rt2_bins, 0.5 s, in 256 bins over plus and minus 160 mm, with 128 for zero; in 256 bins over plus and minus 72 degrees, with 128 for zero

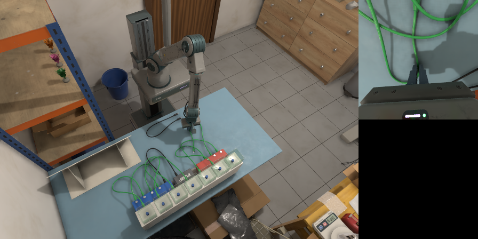R 452 4 24, -8 2 -100, -30 -96 0, 5. Base. Camera 1020 -444 1266, -45 29 -84, 52 85 2

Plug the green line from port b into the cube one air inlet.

0 92 176 147 129 128 91 255 128 128 128
